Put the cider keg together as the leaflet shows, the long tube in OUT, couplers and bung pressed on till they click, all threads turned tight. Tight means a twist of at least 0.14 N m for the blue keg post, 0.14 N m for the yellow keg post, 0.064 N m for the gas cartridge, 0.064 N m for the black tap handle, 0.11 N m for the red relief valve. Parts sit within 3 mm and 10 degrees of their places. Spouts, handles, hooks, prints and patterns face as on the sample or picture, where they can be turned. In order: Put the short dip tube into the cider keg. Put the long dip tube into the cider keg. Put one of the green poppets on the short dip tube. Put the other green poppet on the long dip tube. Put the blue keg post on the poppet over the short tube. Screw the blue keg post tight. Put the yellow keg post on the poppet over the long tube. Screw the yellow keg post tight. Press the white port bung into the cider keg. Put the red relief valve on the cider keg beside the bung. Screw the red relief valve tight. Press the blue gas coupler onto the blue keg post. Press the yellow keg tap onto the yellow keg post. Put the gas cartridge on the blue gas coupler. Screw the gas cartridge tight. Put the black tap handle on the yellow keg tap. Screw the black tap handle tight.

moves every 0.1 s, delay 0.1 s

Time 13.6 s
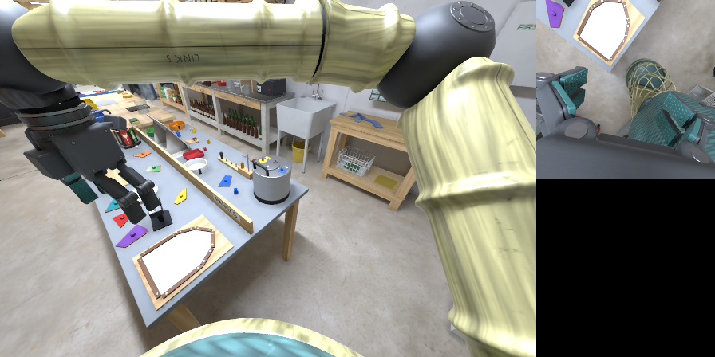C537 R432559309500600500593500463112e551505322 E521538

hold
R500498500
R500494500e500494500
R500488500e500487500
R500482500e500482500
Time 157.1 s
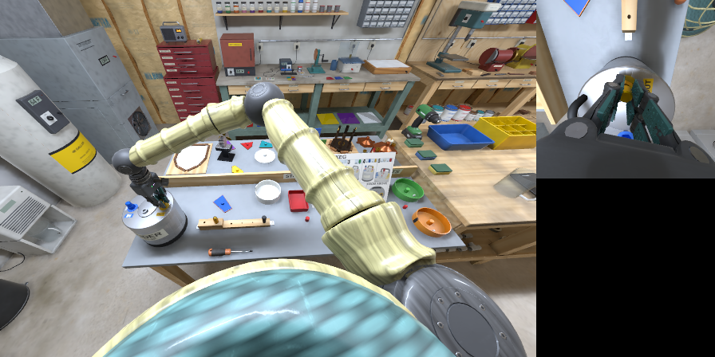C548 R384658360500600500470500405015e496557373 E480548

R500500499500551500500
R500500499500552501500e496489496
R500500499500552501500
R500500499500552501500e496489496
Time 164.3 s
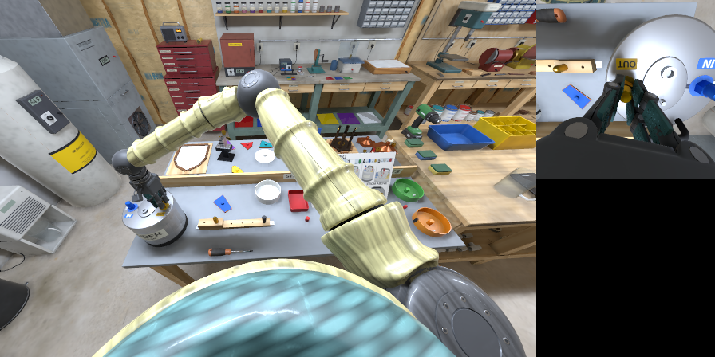C548 R384659360501600500406501534015e492549370 E480548

R500500499500552501500e495486494
R500500499500552501500
R500500499500552501500e494486493
R500500499500551501500
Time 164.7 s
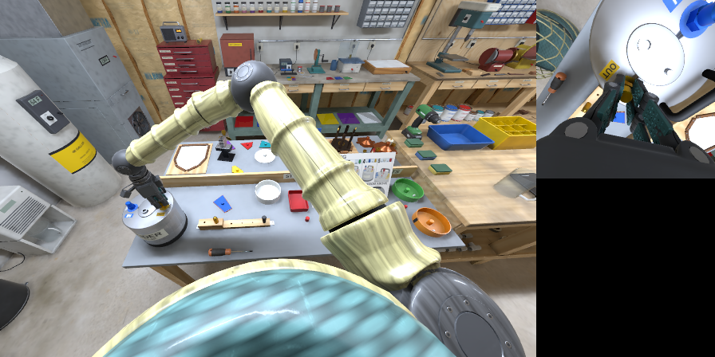C548 R384659360501600500459500591015e489543367 E480548

R500500499500551501500e493484491
R500500499501552501500e492484490
R500500499501552501500
R500500499500552501500e490481487
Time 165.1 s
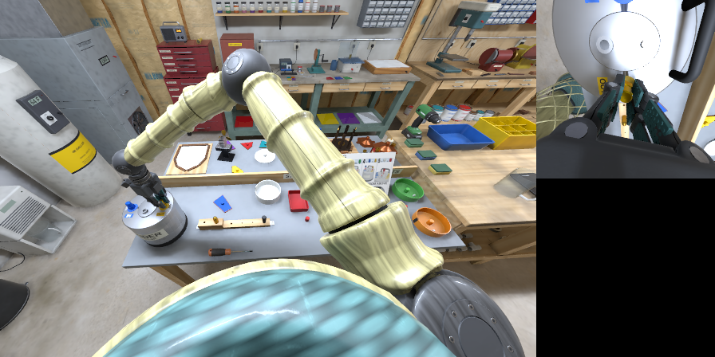C547 R384659360501600500536500593015e486537363 E480548

R500500499501551501500
R500500499501551501500e488481484
R500500499500550501500
R500500499500543501500e488484484
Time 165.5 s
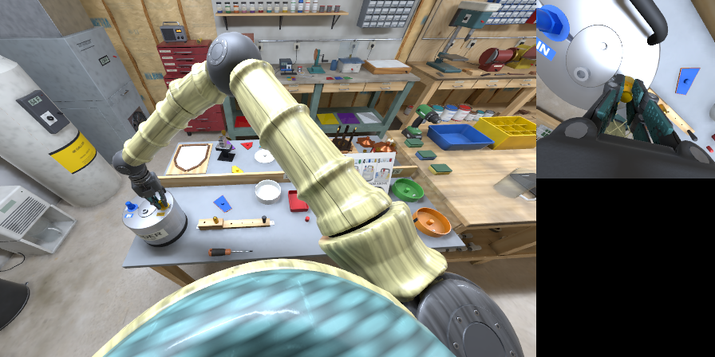C547 R384659361500600500592500540015e481529357 E480548

R500500499501535501500e490486486
R500500499501527501500
R500500499500520500500
R500500499500511500500
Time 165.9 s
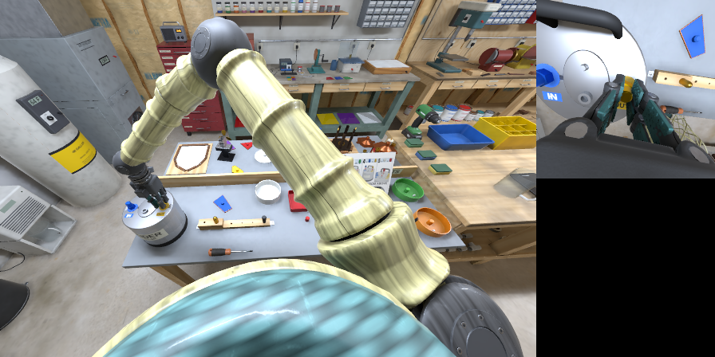C547 R384659361500600500599500486015e477524352 E480548

hold
hold
R500500499500500500515
hold
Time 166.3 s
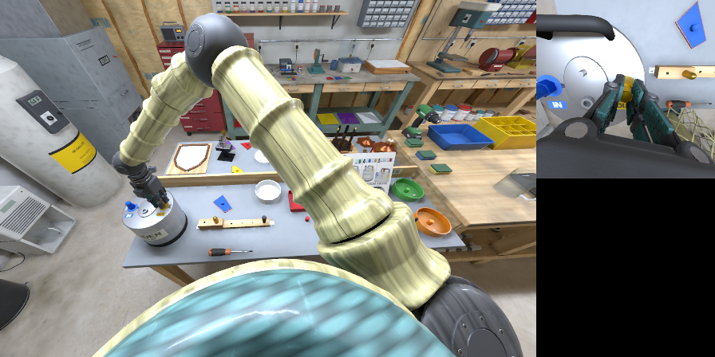C548 R384659361500600500597500477015e475523350 E480548

hold
hold
R500499500
hold
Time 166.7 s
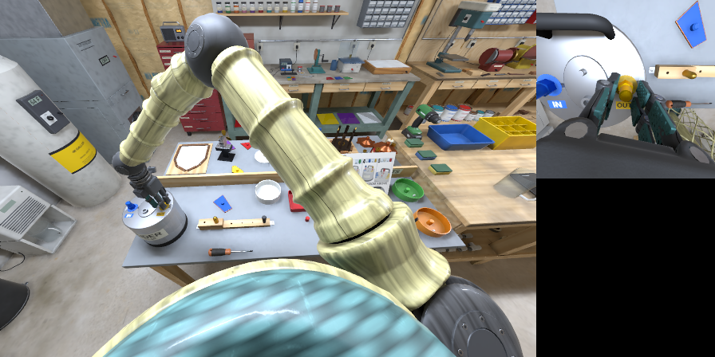C548 R384659360500600500597500477030e475523350 E480548

hold
hold
R500486500
R503473502500499500506e513484501
R516470509500498500500e524481507
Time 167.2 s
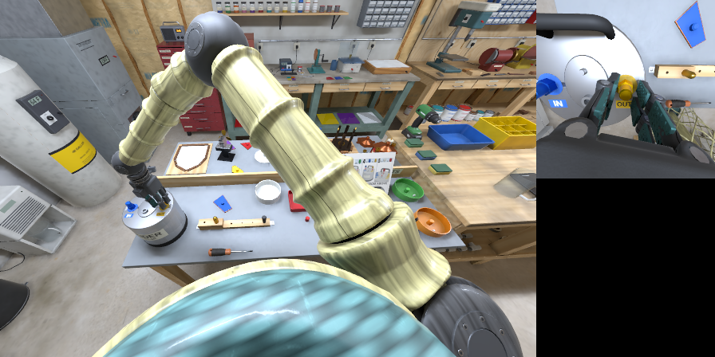C548 R384657360500600500597500477030e476521349 E480548

R530477517500496500500e532482511
R539488526500496500500e536487515
R543499529500496500500e537493518
R545505529500496500500e537496518
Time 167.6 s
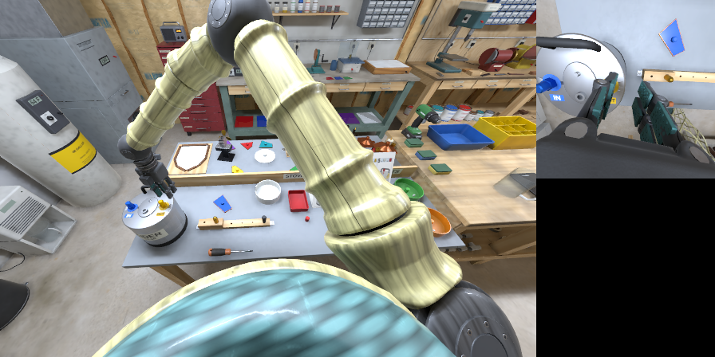C547 R395647367500600501598500482036e489514354 E480548

R546505528500496500500e537497516
R546504528500496499500e537499516
R546503529500496499500
R545504529500497500500
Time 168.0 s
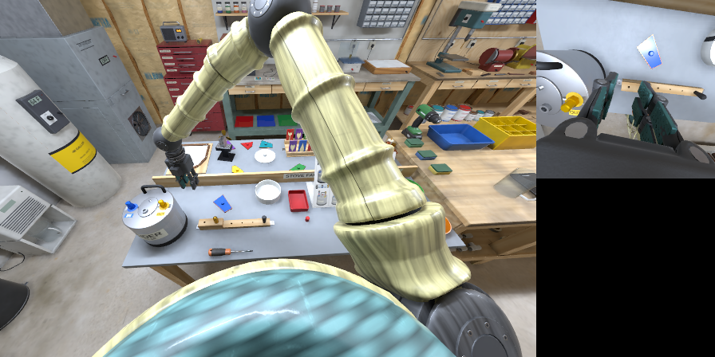C547 R418649382500600500599500489036e510512363 E480548

R545505529500497500500e539502513
R546504529500496499500e540504513
R546504529500496499500e539504511
R545504528500496500500e538504509
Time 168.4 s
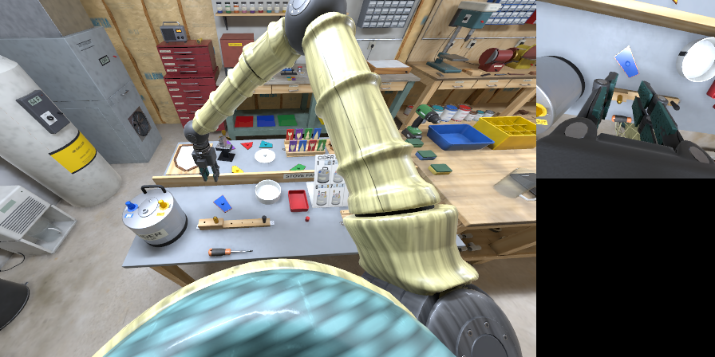C547 R439651395500600500600500494036e528513369 E480548

R545504528500496500500e538505508
R545504529500496499500e538506507
R545504528500497499500e537507506
R545504529500497500500e537508505
